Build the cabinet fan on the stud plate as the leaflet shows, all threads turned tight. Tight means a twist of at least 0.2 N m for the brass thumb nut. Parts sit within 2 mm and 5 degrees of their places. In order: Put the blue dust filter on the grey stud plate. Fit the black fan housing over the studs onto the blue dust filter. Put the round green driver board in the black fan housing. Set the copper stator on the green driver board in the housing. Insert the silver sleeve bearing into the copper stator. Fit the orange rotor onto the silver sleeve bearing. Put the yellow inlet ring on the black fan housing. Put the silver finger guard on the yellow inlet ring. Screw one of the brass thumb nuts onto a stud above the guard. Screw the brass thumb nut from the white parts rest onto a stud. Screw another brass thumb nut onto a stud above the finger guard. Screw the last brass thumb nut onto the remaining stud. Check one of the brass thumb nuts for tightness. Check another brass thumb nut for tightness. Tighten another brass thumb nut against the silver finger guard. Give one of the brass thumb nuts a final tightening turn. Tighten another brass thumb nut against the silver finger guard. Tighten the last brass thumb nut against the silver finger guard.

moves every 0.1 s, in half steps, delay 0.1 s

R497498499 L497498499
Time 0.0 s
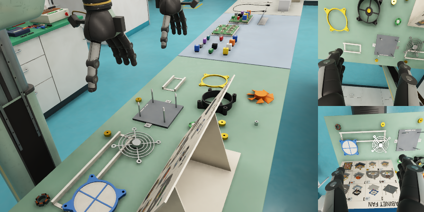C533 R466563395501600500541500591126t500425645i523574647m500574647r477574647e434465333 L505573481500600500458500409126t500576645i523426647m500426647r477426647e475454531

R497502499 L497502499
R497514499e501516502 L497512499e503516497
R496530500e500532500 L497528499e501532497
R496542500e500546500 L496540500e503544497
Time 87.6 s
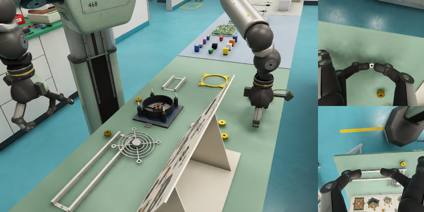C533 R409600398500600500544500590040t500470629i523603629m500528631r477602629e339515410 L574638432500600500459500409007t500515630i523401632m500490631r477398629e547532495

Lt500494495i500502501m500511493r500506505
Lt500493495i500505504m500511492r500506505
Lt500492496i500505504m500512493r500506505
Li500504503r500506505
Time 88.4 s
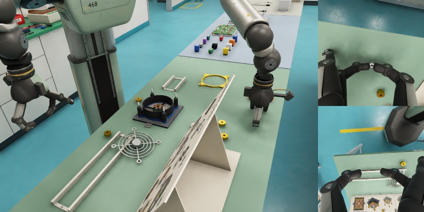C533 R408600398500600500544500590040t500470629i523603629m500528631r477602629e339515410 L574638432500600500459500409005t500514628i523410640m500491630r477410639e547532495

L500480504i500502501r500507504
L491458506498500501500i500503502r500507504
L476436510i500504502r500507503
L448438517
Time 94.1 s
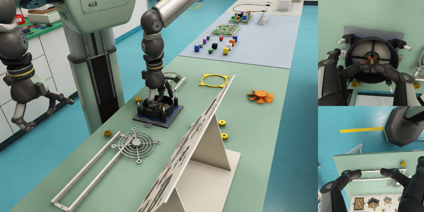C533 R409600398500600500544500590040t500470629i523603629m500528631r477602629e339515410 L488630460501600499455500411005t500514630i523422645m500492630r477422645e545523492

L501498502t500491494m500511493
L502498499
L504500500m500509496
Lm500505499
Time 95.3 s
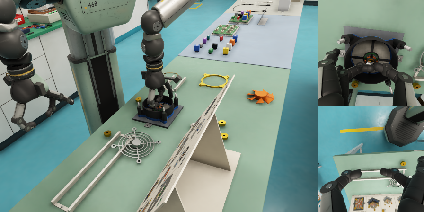C533 R409600398500600500544500590040t500470629i523603629m500528631r477602629e339515410 L488630459501600499455500411000t500514632i523421644m500500625r477421645e545524492

hold
L503500503
hold
L503500501t500487491
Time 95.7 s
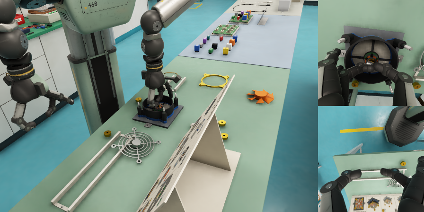C533 R409600398500600500544500590040t500470629i523603629m500528631r477602629e339515410 L488630460501600499455500411000t500514632i523422645m500500625r477423645e545524492

L501502502
hold
Lt500490493i500499499m500504501r500498500
Lt500492495i500495498m500500503r500495498
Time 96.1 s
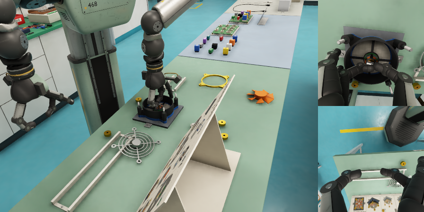C533 R408600398500600500544500590040t500470629i523603629m500528631r477602629e339515410 L488630459501600499455500411000t500514632i523422645m500500625r477423645e545524492

Lt500493495i500491495r500491496
Li500490495r500491495
Li500492495r500491495
L501496504i500494496
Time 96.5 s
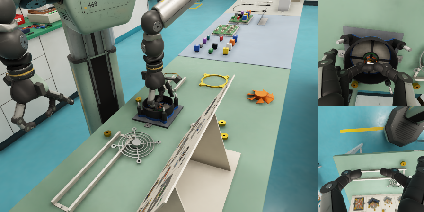C533 R408600398500600500544500590040t500470629i523603629m500528631r477602629e339515410 L488630459501600499455500411000t500513631i523415642m500499627r477415641e545524492

L501492504t500493495i500497498m500502500
L500490504t500492495i500499500m500503500r500500499
L499490503t500493496i500501501r500501501
Lt500493496i500502501m500504499r500501501
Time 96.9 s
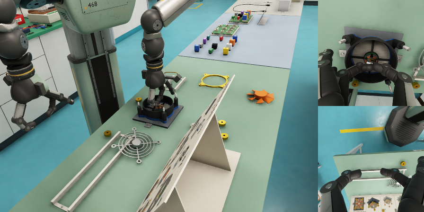C533 R409600398500600500544500590040t500470629i523603629m500528631r477602629e339515410 L488629459501600499455500411000t500512631i523409638m500498628r477410638e545523492

Lt500493495m500505498r500502501
Lt500492495i500502501m500506497r500503502
Li500503502m500507497r500503502
Lt500492494i500504502m500508496r500503502
Lt500492495i500507504m500507497r500505503
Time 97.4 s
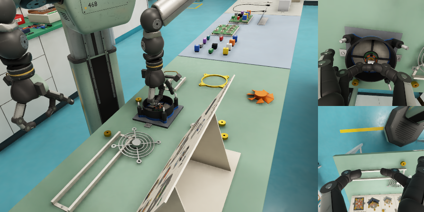C533 R409600398500600500544500590040t500470629i523603629m500528631r477602629e339515410 L488628459501600499455500411000t500511630i523412640m500498628r477412640e545523492

Lt500497497i500507504m500500501r500506503
L501490502t500498498i500504502m500499501r500503501
L501474502t500502498i500493496m500493501r500493496
L499456503t500507499i500482488m500487502r500485490
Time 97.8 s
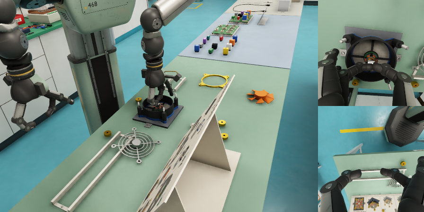C533 R409600398500600500544500590040t500470629i523603629m500528631r477602629e339515410 L488628459501600499455500411000t500511630i523419644m500497629r477418643e545522492

L499444503500498500500t500509500i500481487m500486502r500481487
L499446503500482500500t500507500i500485489r500487490
L503464503501450502500i500493494r500492494
L501484504501424502500i500497497e501480504
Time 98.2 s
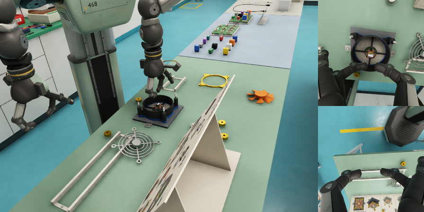C533 R408600398500600500544500590040t500470629i523603629m500528631r477602629e339515410 L488617459501600499460500408016t500518630i523401632m500484631r477400632e546516494

L501494504503416501500t500500499i500499499m500501500e497480499
L500496504503412501500m500501500
L500500504503410501500
L501500504503412501500e500500500
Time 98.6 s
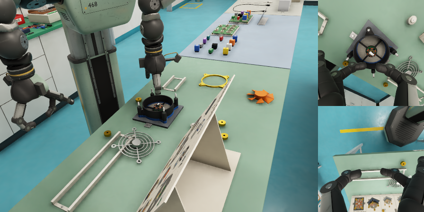C533 R408600398500600500544500590040t500470629i523603629m500528631r477602629e339515410 L488615460500600500520500402018t500519629i523397629m500483631r477397629e547514495

L501498504503412501500e497484499
L501504504503420501500
L500522506503434501500
L501538504502456499500
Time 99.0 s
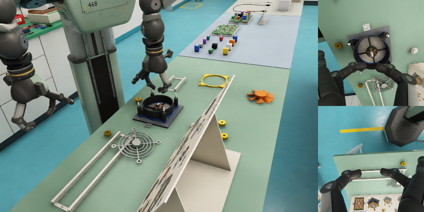C533 R408600398500600500544500590040t500470629i523603629m500528631r477602629e339515410 L488616460499600501575502433018t500519628i523397629m500483631r477397629e547514495

L501552504500480500500
L501554504
L500548504
L499536503
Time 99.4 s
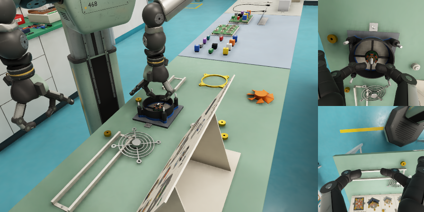C533 R409600398500600500544500590040t500470629i523603629m500528631r477602629e339515410 L489626460498600501586502450018t500519628i523397629m500483631r477397629e547523494

L499524503
L501514504
hold
Lt500500501
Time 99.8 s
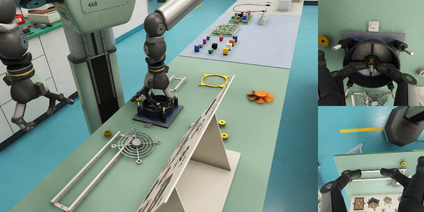C533 R409600398500600500544500590040t500470629i523603629m500528631r477602629e339515410 L488632460498600501586502449018t500519628i523397629m500483631r477397629e546527494

hold
hold
L501500502494496502500e507496508
L501500502485494506500
L501500502478492511500
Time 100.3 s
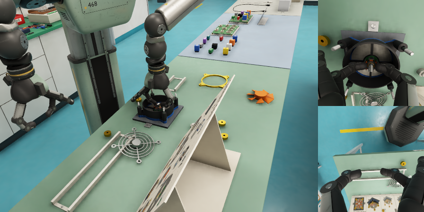C533 R408600398500600500544500590040t500470629i523603629m500528631r477602629e339515410 L489632460498600499587502450017t500518628i523397629m500483631r477397629e547527495

L501500504475490512500
L501502502473490513500
L501502502475490512500
L501502502480492508500t500501502m500499500
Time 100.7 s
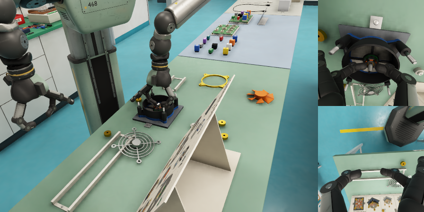C533 R409600398500600500544500590040t500470629i523603629m500528631r477602629e339514410 L488632460489598482590502456017t500518628i523397629m500483630r477397629e555530506

L501502502485494506500
hold
Lt500502502
hold
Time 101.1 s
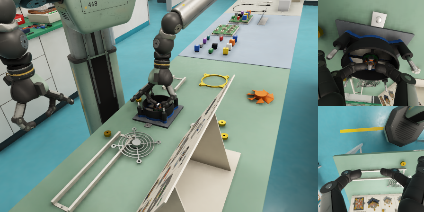C533 R409600398500600500544500590040t500470629i523603629m500528631r477602629e339515410 L488632459486595471592502460017t500517628i523397629m500483630r477397629e559533513

Lt500503503
hold
Lt500501502m500501501
Lt500497501m500505500
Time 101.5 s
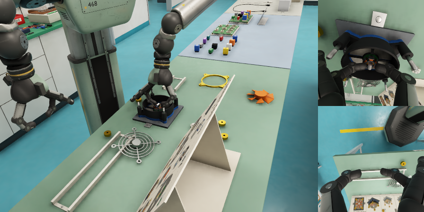C533 R408600398500600500544500590040t500470629i523603629m500528631r477602629e339515410 L488632459486595471592502460017t500518628i523397629m500483630r477397629e559533513

hold
Lt500496501m500505500
L500502504m500499500
Lt500497501
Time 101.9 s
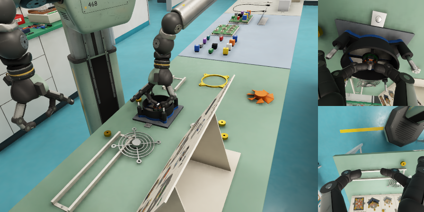C533 R409600398500600500544500590040t500470629i523603629m500528631r477602629e339515410 L488632459486595471592502460010t500515628i523397629m500487630r477397629e559533513

hold
Lt500497500
Lt500497500m500499500
Lt500497501
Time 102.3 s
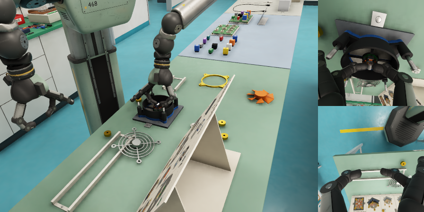C533 R409600398500600500544500590040t500470629i523603629m500528631r477602629e339515410 L488632459486595471592501460009t500512628i523397629m500485630r477397629e559533513

Lt500502501m500501500
Lt500501500i500502502m500504499r500502501
Lt500500499i500506505m500506498r500505504
Li500506505r500506505
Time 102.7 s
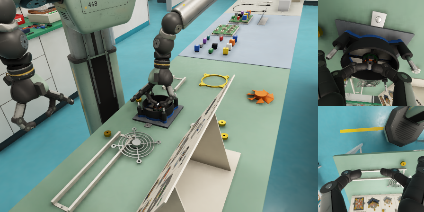C533 R409600398500600500544500590040t500470629i523603629m500528631r477602629e339515410 L488632459486595471592502460007t500511628i523398629m500486630r477398630e559533513

Lt500498499i500506505r500506505
Li500506505r500506505
Li500507505r500507505
Li500507505r500507504
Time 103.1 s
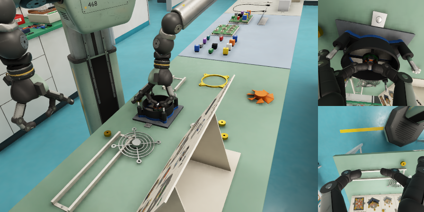C533 R409600398500600500544500590040t500470629i523603629m500528631r477602629e339515410 L488632459486595471592502460006t500511628i523405635m500487630r477405635e559533513

L501496504i500506504r500506504
L501492504i500505503r500507504
L499488503m500503499r500506503
L499486503t500499500i500501500m500501500r500502501
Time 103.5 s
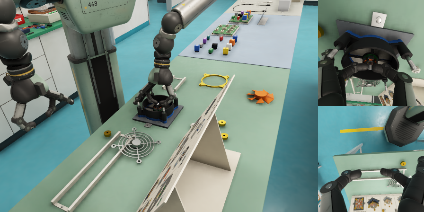C533 R409600398500600500544500590040t500470629i523603629m500528631r477602629e339515410 L488631459486595471592502460005t500511628i523412640m500487630r477412640e560532513

L501488502i500499499r500497499
L501490502i500497498r500495497
Li500497498m500502499r500496498
L499496503i500497498
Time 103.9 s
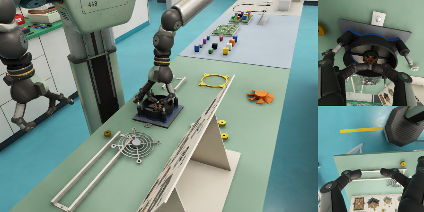C533 R409600398500600500544500590040t500470629i523603629m500528631r477602629e339515410 L488629459486595471592502460005t500511628i523413640m500487630r477412640e560531513

Lr500498499
Lt500498499r500499499
Li500496497r500499499
Lr500496497
Li500496497
